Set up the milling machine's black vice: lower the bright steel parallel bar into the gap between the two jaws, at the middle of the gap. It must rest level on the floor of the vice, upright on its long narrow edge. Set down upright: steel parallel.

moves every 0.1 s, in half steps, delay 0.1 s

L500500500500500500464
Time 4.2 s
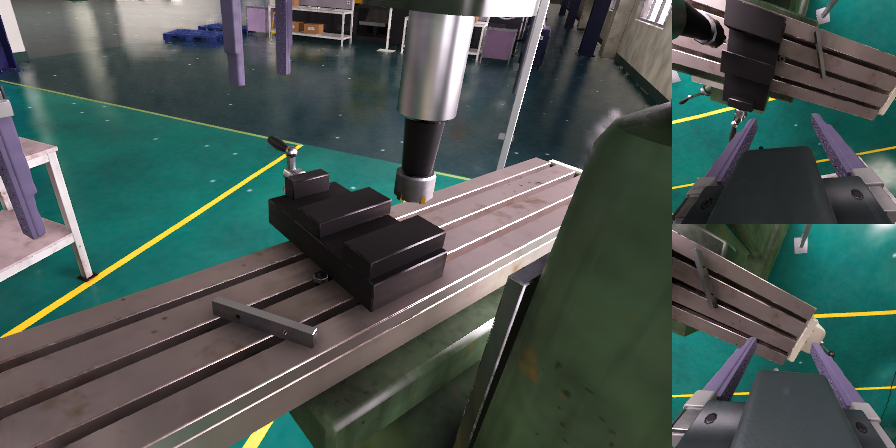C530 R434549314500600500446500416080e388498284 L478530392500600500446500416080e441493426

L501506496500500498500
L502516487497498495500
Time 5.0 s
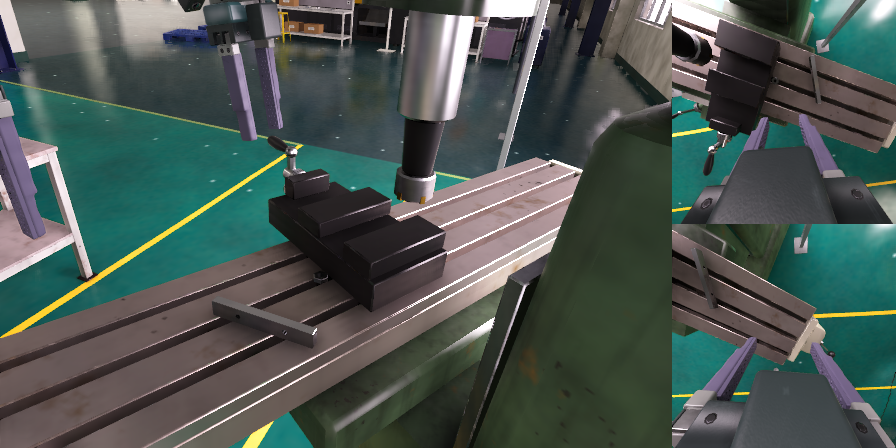C530 R434549314500600500446500416080e388498284 L480547379518598491451501413044e439498429

L509590427484490471500
L507590425483490469500
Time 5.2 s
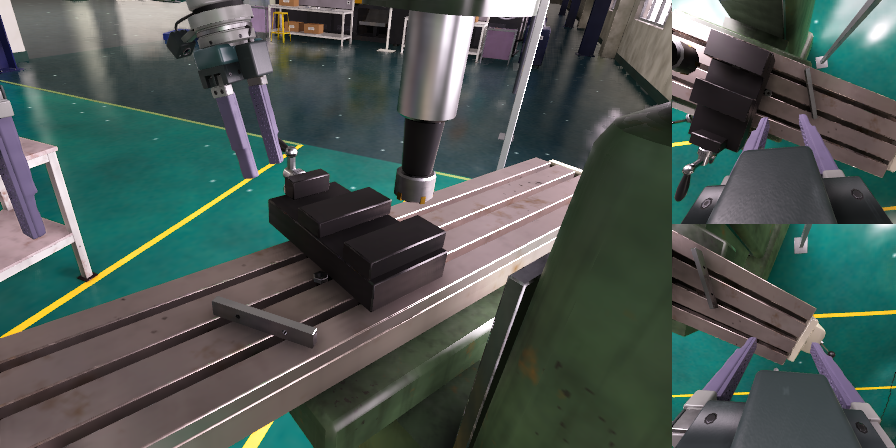C530 R434549314500600500446500416080e388498284 L481556371528595486454501411044e438501429

L508590427486492470500
L508590429486492470500
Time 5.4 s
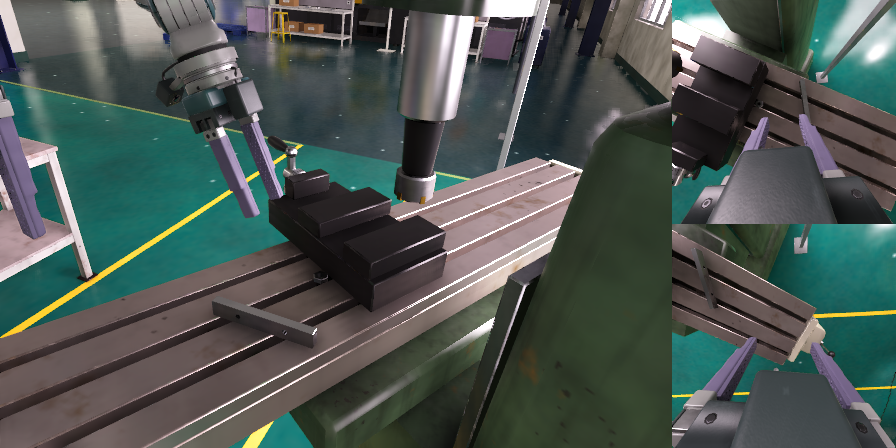C530 R434549314500600500446500416080e388498284 L481565364538591483457501409044e439506427

L507586435489492476500
L503580446490496482500e503550454
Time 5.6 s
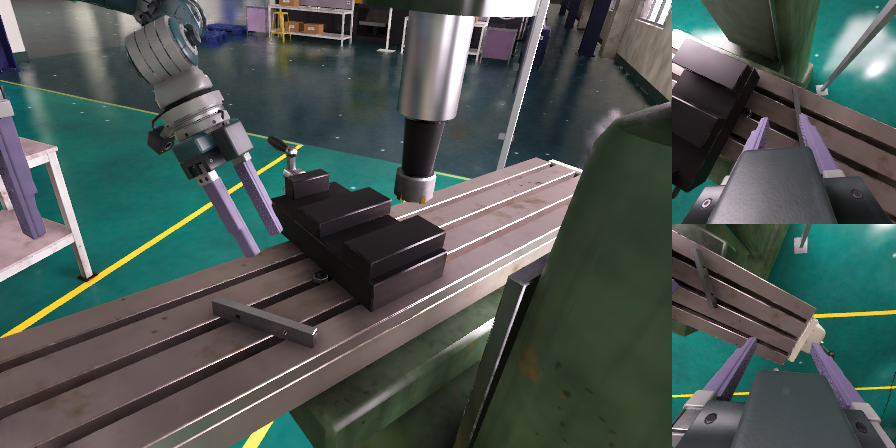C530 R434549314500600500446500416080e388498284 L482574357547586480460500408044e440511423

L505564462496498489500
L503546477
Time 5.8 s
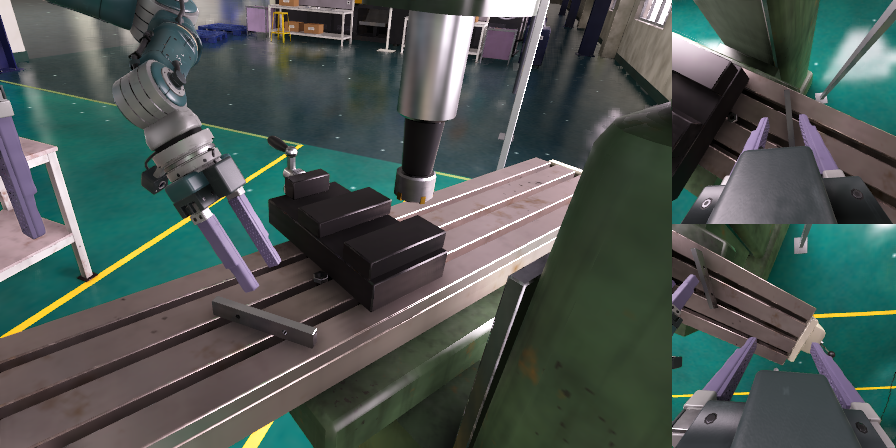C530 R434549314500600500446500416080e388498284 L482582352552583478461500408044e440517418

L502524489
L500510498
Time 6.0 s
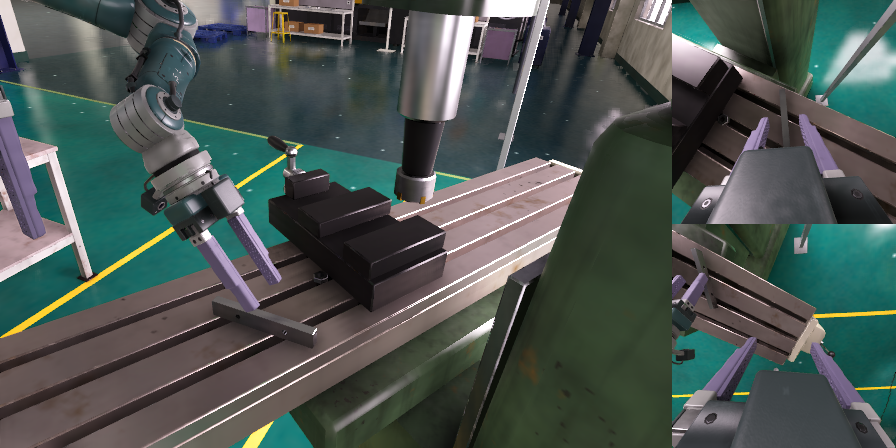C530 R434549314500600500446500416080e388498284 L483586350553582478461500408044e440520415

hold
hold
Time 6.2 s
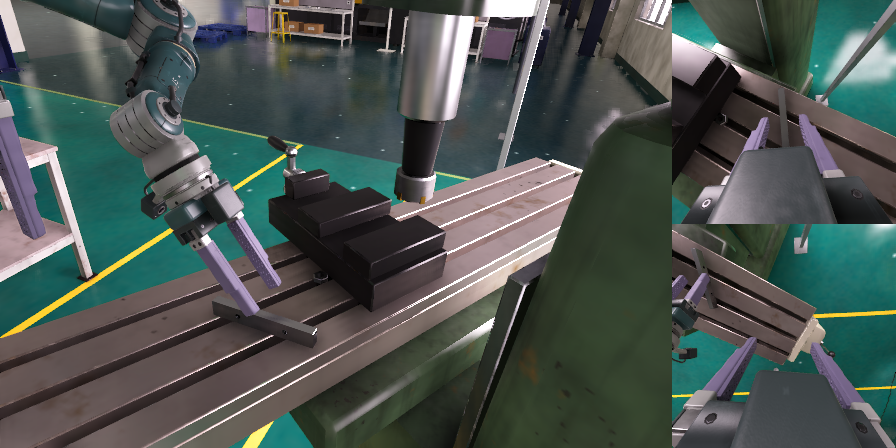C530 R434549314500600500446500416080e388498284 L483587350553582478461500408044e440520415

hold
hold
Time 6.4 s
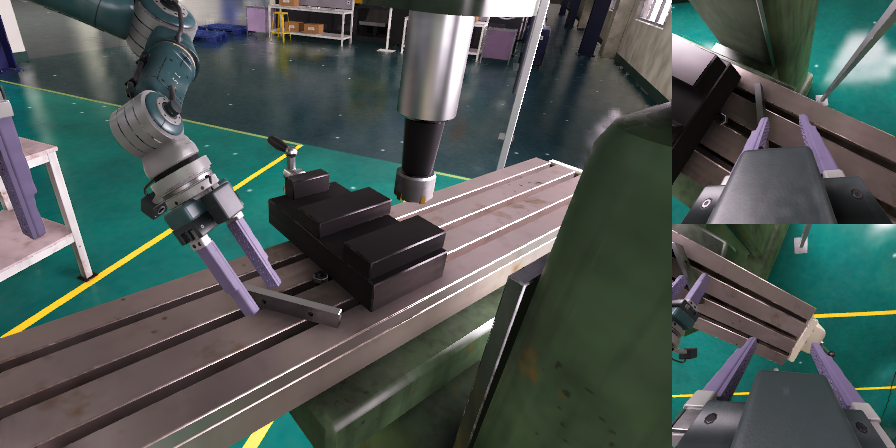C530 R434549314500600500446500416080e388498284 L483587350553582478461500408044e440520415

L502500502
L508500509498498500500
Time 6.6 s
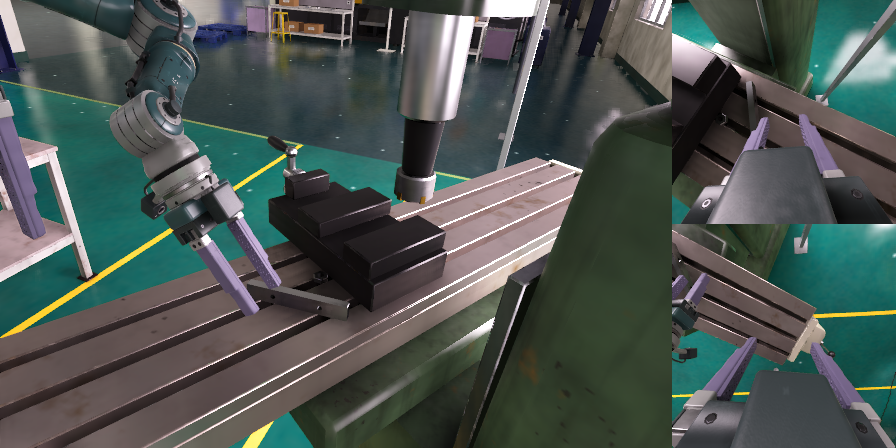C530 R434549314500600500446500416080e388498284 L483587350553582478461500408044e440520415

L518500519498496500500
L532500536500492500500
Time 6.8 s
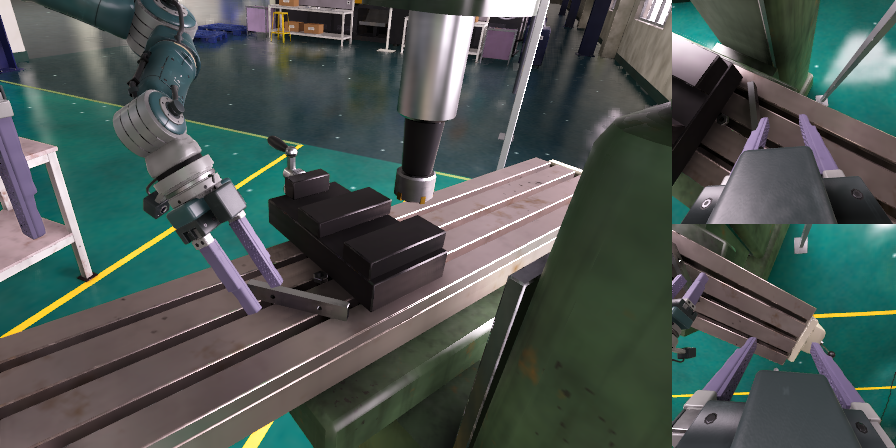C530 R434549314500600500446500416080e388498284 L484587351553582478462500407044e440520415

L540500547502490500500
L535500544500490500500
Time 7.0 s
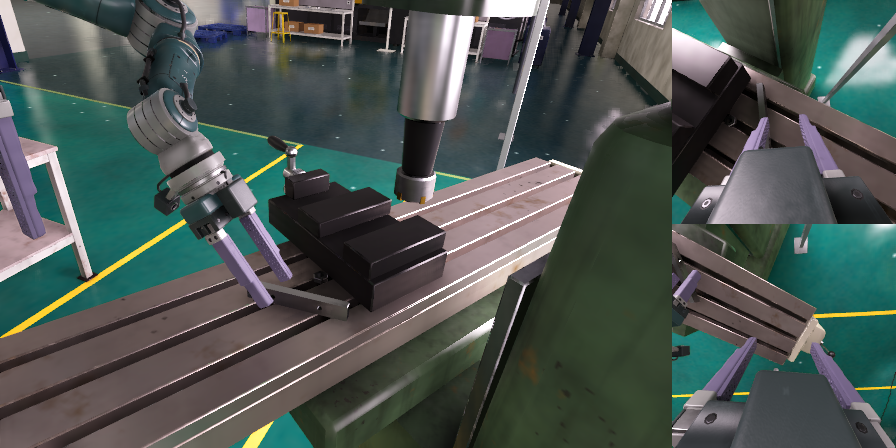C530 R434549314500600500446500416080e388498284 L487587355553582480465500406044e440519417

L525500532
L511500516500496500500
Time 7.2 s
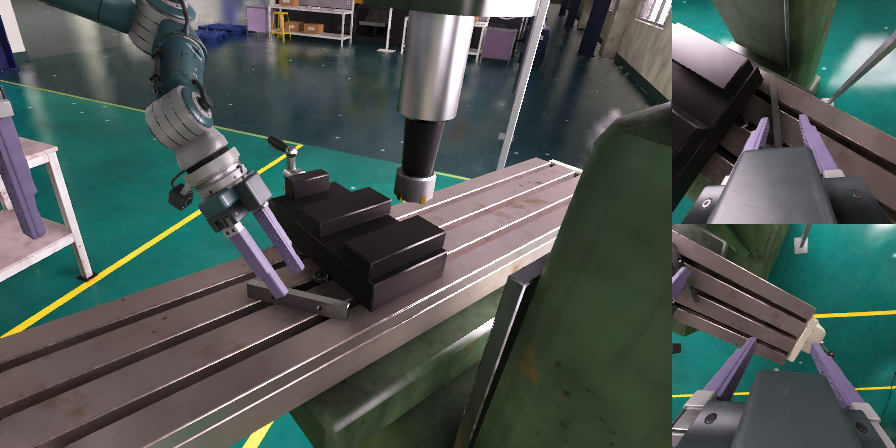C530 R434549314500600500446500416080e388498284 L491587359554582481468500405044e439518418

hold
hold
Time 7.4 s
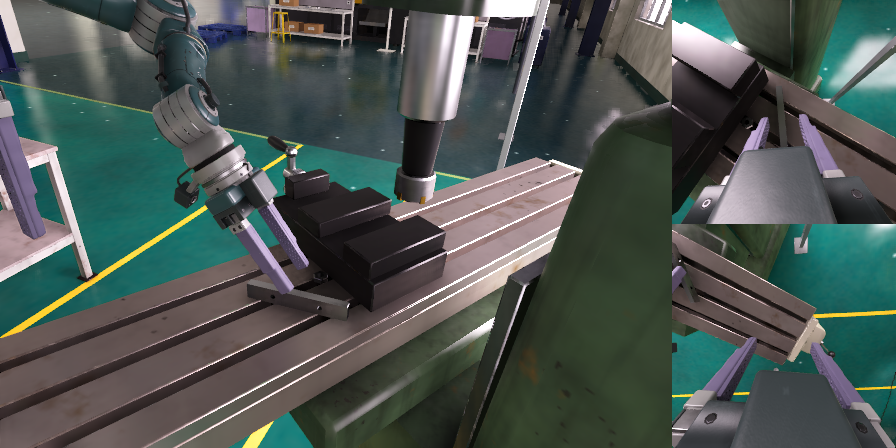C530 R434549314500600500446500416080e388498284 L492587360554582482469500405044e439518419

L502510500
L502524502
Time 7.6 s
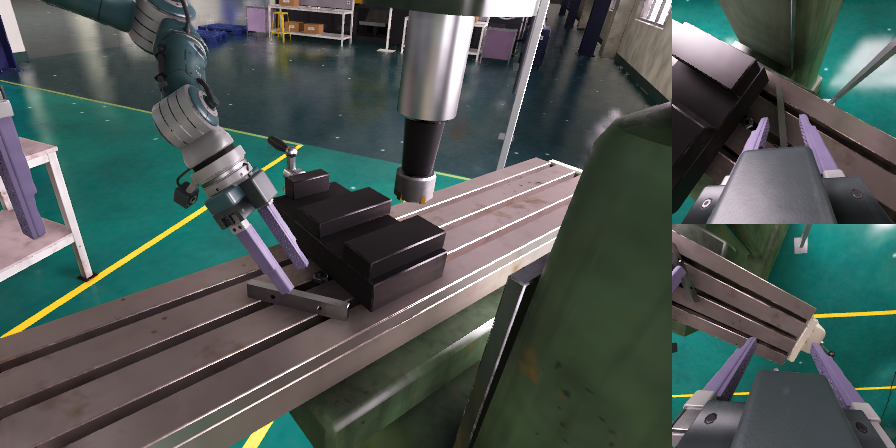C530 R434549314500600500446500416080e388498284 L492587360554582482469500405044e439518419

L502538502
L505546503500498500500
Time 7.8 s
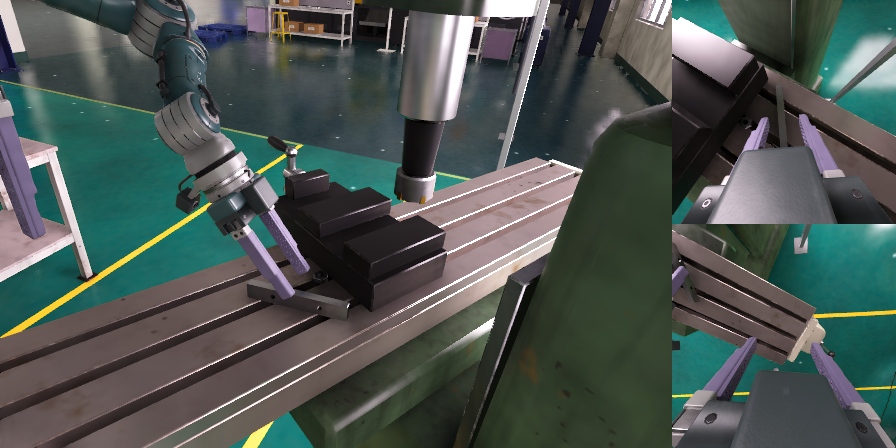C530 R434549314500600500446500416080e388498284 L492591361554582482469500405044e439520418

L504542501
L502532502500498500500
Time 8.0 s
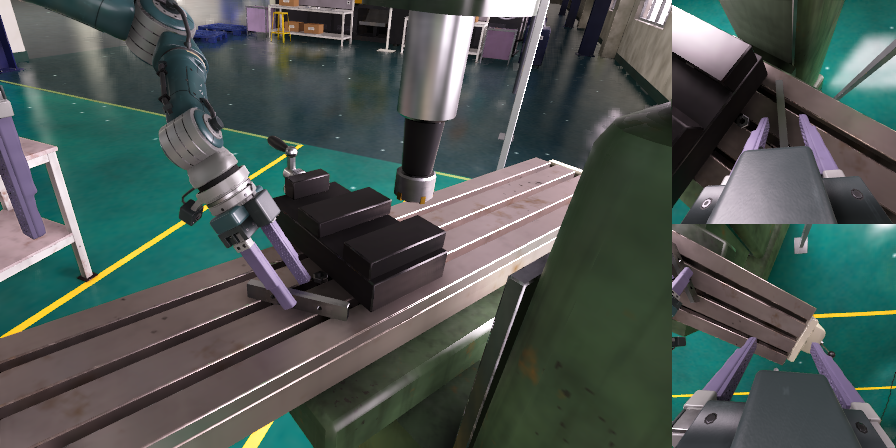C530 R434549314500600500446500416080e388498284 L492595361554582483470500405044e439521417

L502518502
hold
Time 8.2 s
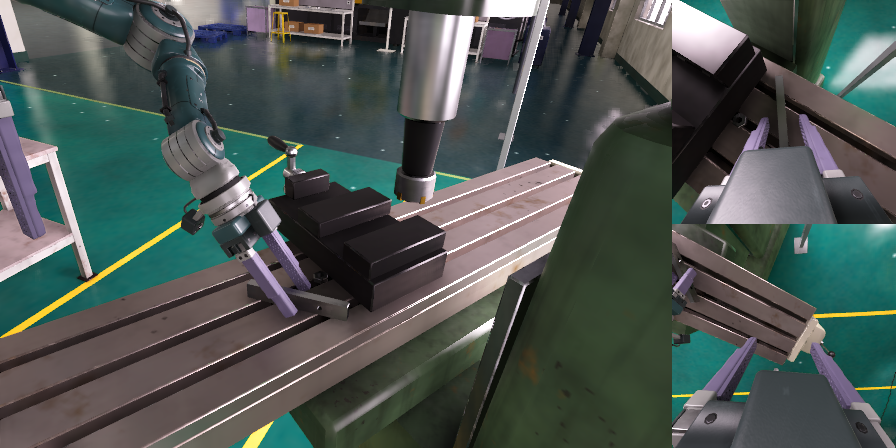C530 R434549314500600500446500416080e388498284 L493597361554582483470500405044e438523416

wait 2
L500498500500500500460
L500498500500500500460
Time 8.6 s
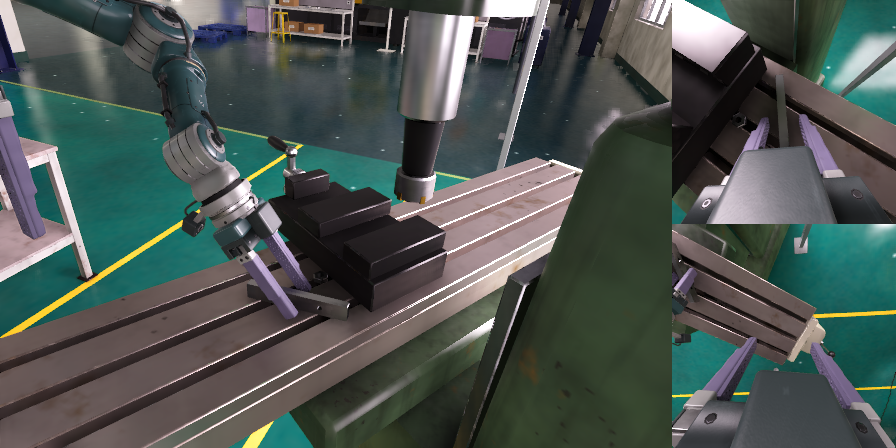C530 R434549314500600500446500416080e388498284 L493598361554582483470500405044e438523416

L500500500500500500460
hold
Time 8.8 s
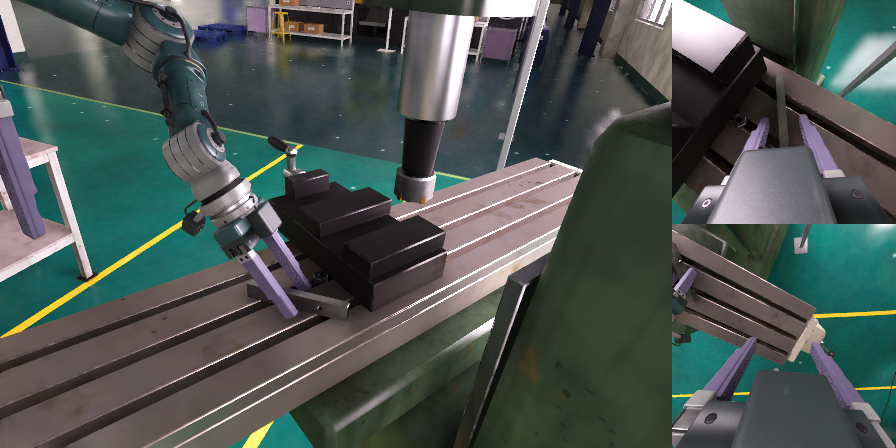C530 R434549314500600500446500416080e388498284 L493598361554582483470500405044e438523416

L500500500500500500460
hold
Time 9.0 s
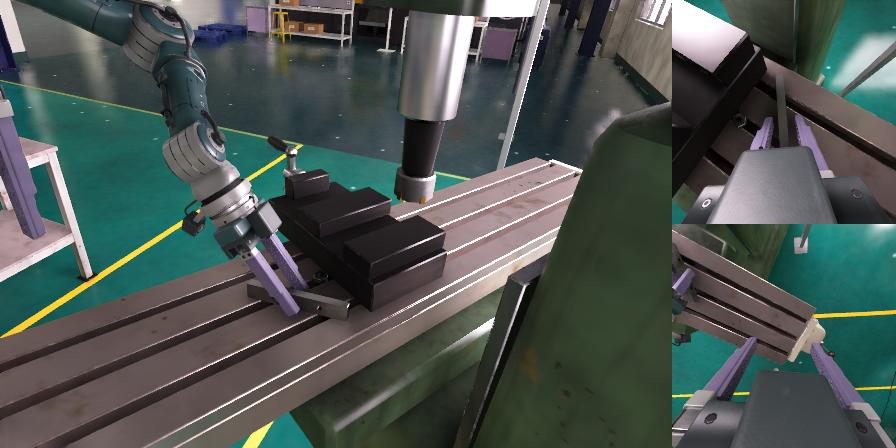C530 R434549314500600500446500416080e388498284 L493598361554582483470500405022e438523416

hold
hold
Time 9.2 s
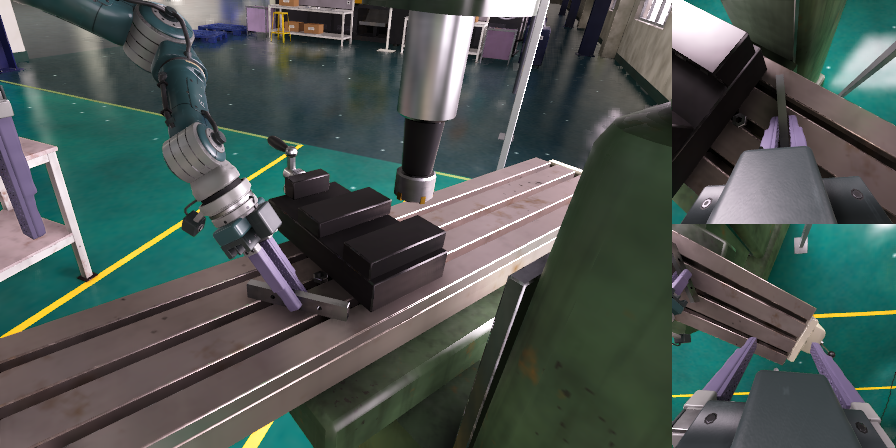C530 R434549314500600500446500416080e388498284 L493598361555582483470500405011e438523416

hold
hold
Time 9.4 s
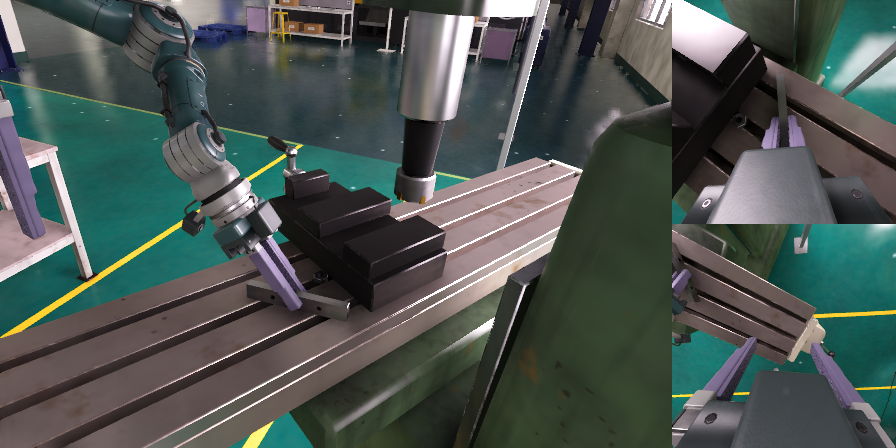C530 R434549314500600500446500416080e388498284 L493598361555582483470500405011e438523416

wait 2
L500490500
L500478500
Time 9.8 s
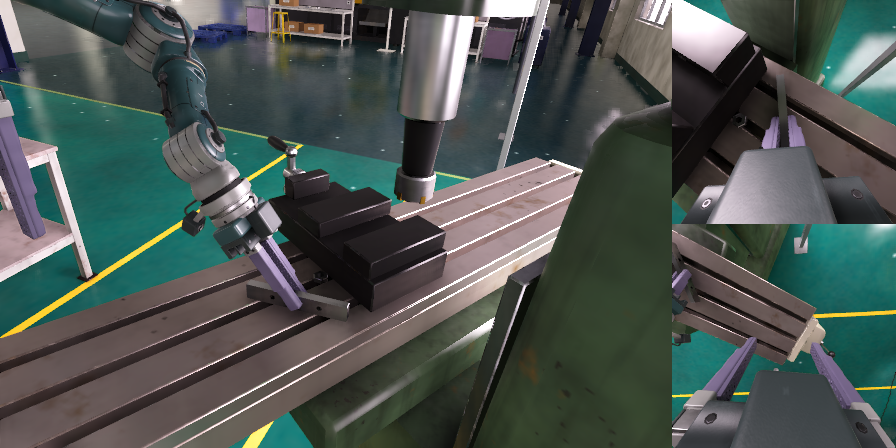C530 R434549314500600500446500416080e388498284 L493598361555582483470500405011e438523416

L502452500
L502432500e510466518
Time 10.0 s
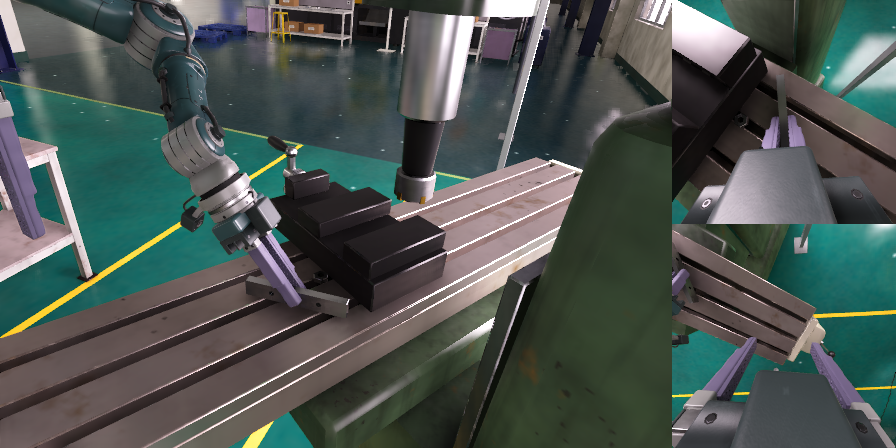C530 R434549314500600500446500416080e388498284 L493595361554582483470500405011e438522416

L502412500500498498500e510458520
L505406503500494498500
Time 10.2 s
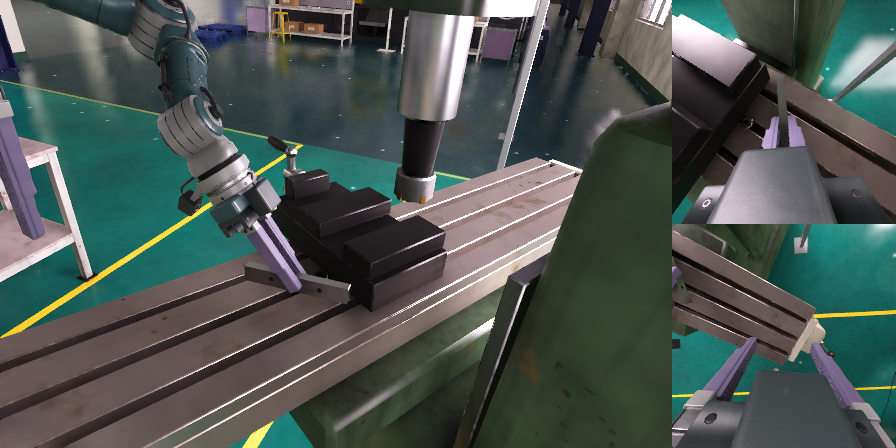C530 R434549314500600500446500416080e388498284 L493588361554582483470500405011e439519418

L509422513500482500500
L515444522500472500500
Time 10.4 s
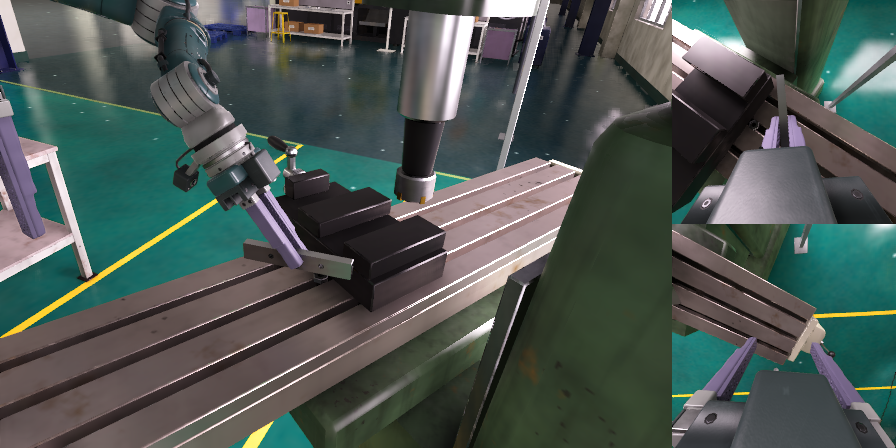C530 R434549314500600500446500416080e388498284 L493578361555582485473500404011e440515420

L517466525500464500500
L520480527500462498500
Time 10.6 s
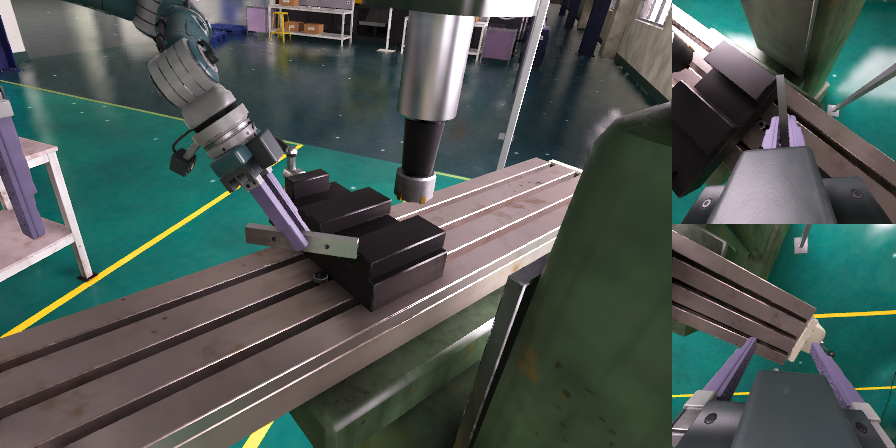C530 R434549314500600500446500416080e388498284 L494573364556582491484500401011e441513420

L518490527500462498500
L516494527500462500500
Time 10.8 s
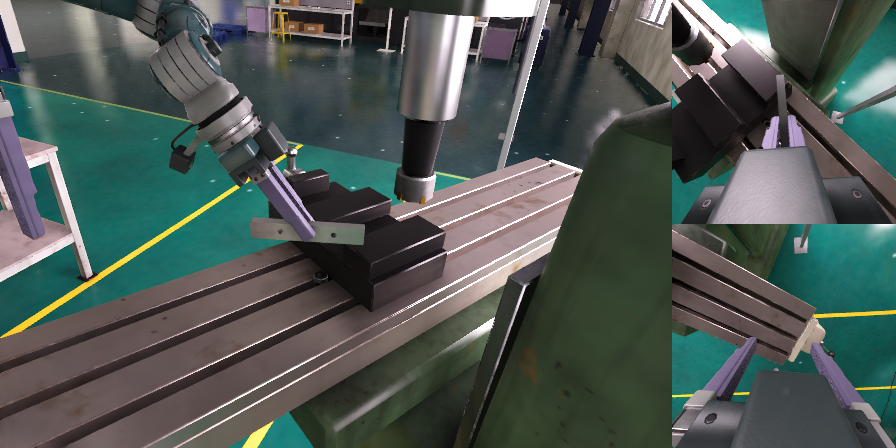C530 R434549314500600500446500416080e388498284 L496572367557582499497500400011e441513419

L516498527500462500500
L515500525500464500500
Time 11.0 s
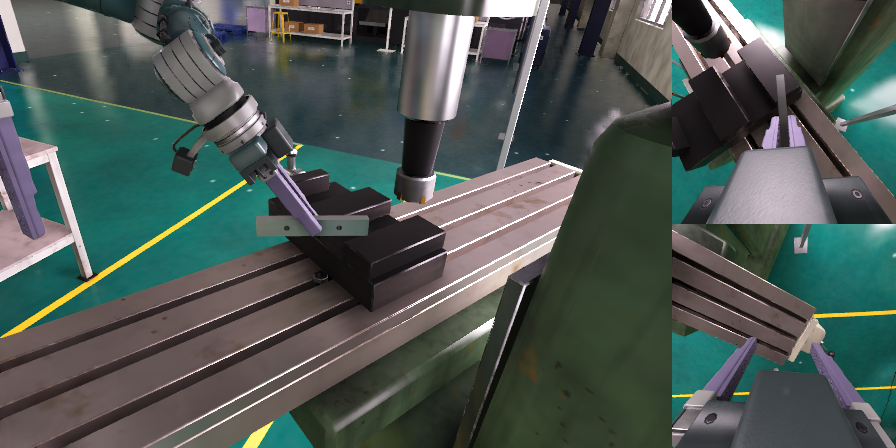C530 R434549314500600500446500416080e388498284 L498572369557582506511500401011e442514417

L515502525500464498500
L515502525500464498500
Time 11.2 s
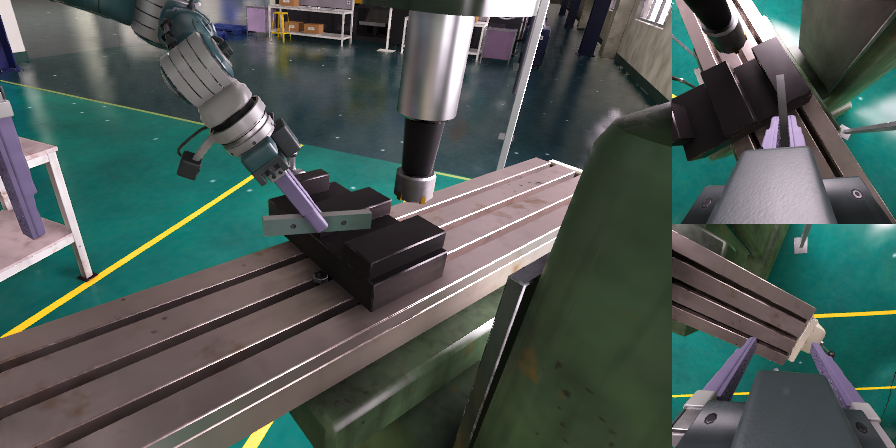C530 R434549314500600500446500416080e388498284 L499572372555582514524500403011e443515414

L516502527500462500500
L513500526500464500500
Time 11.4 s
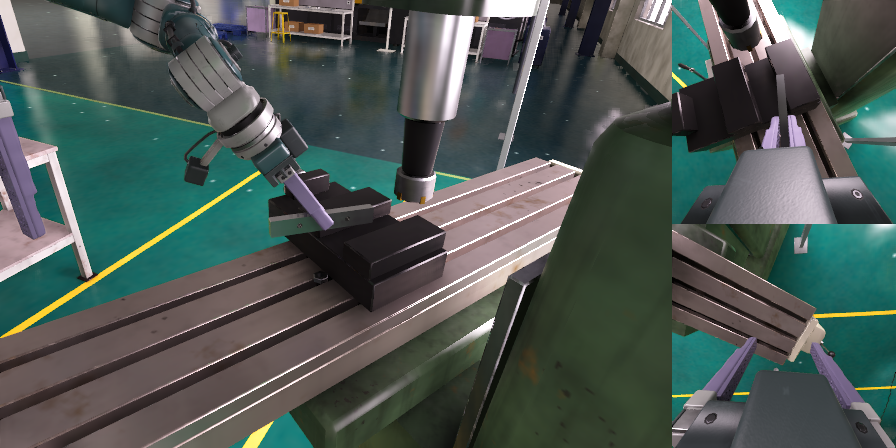C530 R434549314500600500446500416080e388498284 L501573375553582521536500407011e443516412

L511500522500468500500
L510500518500472498500e506496478
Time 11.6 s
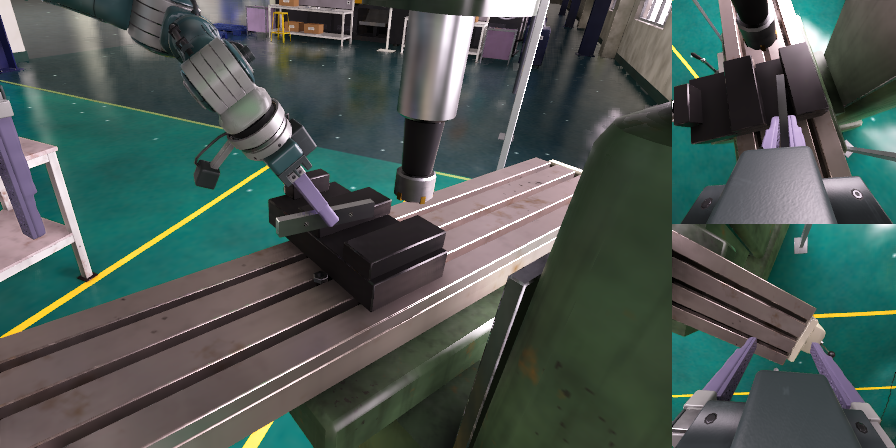C530 R434549314500600500446500416080e388498284 L502573377550582527548500412011e444516409

L509500513500480498500
L506500509500488500500
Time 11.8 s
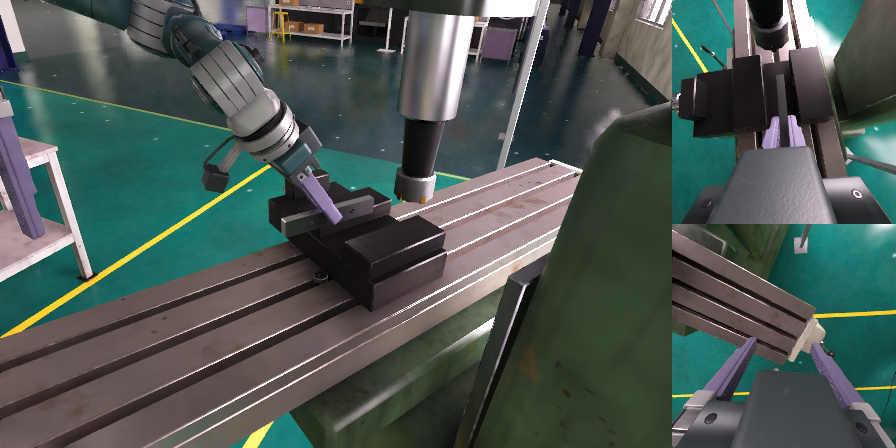C530 R434549314500600500446500416080e388498284 L503573379548582532556500417011e444516407

hold
hold
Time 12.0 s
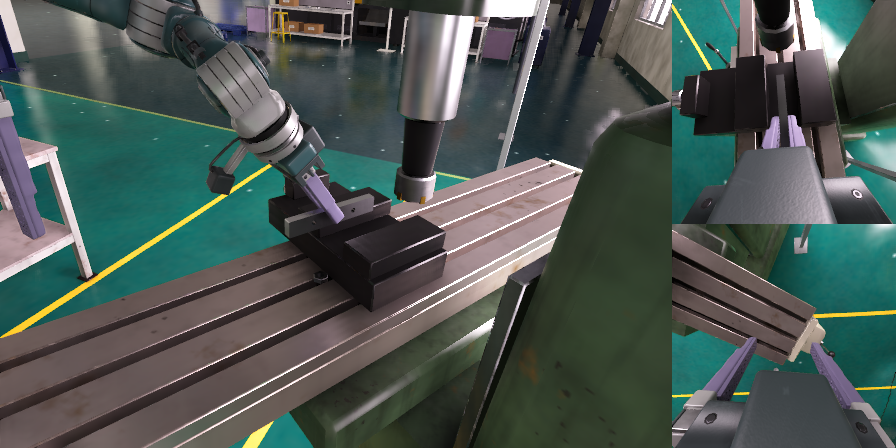C530 R434549314500600500446500416080e388498284 L504573380546582533558500419011e444516405

hold
L507506505
L515518511
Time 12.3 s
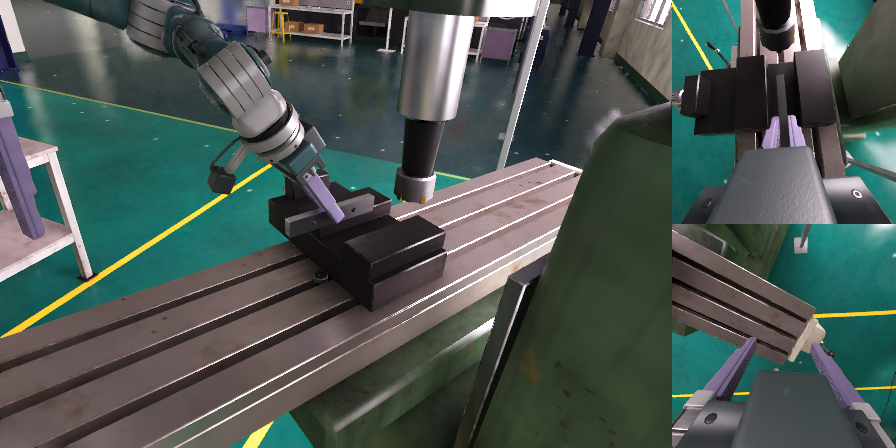C530 R434549314500600500446500416080e388498284 L504573380546582533558500419011e444516405

L531536520
L545546530
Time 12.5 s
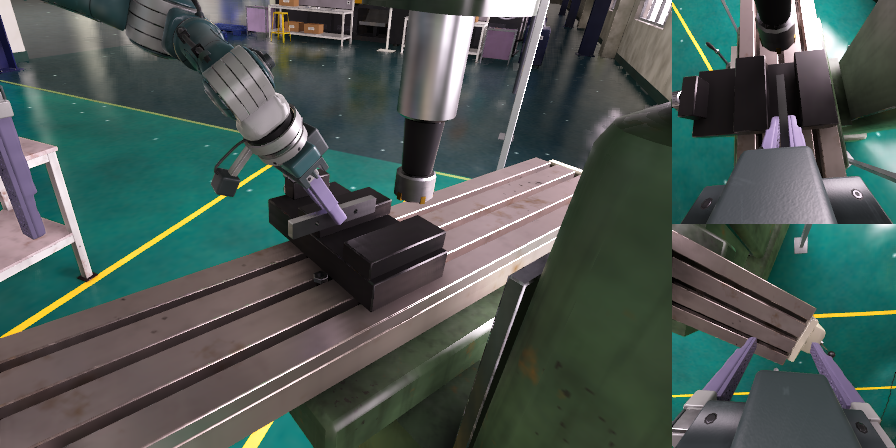C530 R434549314500600500446500416080e388498284 L505575381546582533558500419011e444516405

L555538538
L557528539
